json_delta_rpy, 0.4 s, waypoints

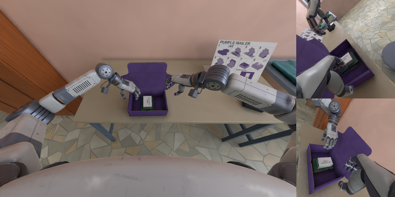R 477 -132 985, 13 15 -98, 69 70 20, 39, tips 15 20 124, 21 74 125, 4 74 125, -12 75 121, -27 76 109. L 491 113 897, 0 4 -100, -1 100 4, 57, tips 15 -12 125, 21 -83 126, 4 -83 125, -12 -84 122, -27 -86 109. Base. Head 0 54. Camera 123 0 1401, 58 0 -81, 0 -100 0

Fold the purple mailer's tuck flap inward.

{"right": {"position": {"x": 33.3, "y": 83.1, "z": 95.5}, "rotation": {"roll": 2.6, "pitch": -3.2, "yaw": -26.9}, "thumb": {"thumb_x": 0.1, "thumb_y": -0.3, "thumb_z": 0.0}, "index": {"index_x": 0.0, "index_y": 0.1, "index_z": 0.0}, "middle": {"middle_x": -0.8, "middle_y": -0.1, "middle_z": 0.5}, "ring": {"ring_x": 0.0, "ring_y": -0.2, "ring_z": 0.0}, "little": {"little_x": 0.0, "little_y": -0.2, "little_z": 0.0}}, "left": {"position": {"x": 1.9, "y": 6.3, "z": 0.1}, "rotation": {"roll": 0.4, "pitch": 0.0, "yaw": 0.0}, "grip": 0.62, "thumb": {"thumb_x": 0.1, "thumb_y": 2.0, "thumb_z": -0.1}, "index": {"index_x": 0.0, "index_y": -1.1, "index_z": 0.0}, "middle": {"middle_x": 0.0, "middle_y": -0.6, "middle_z": 0.0}, "ring": {"ring_x": 0.0, "ring_y": 0.2, "ring_z": 0.0}, "little": {"little_x": -0.1, "little_y": 0.0, "little_z": 0.0}}, "head": {"pan": -0.1, "tilt": -0.1}}
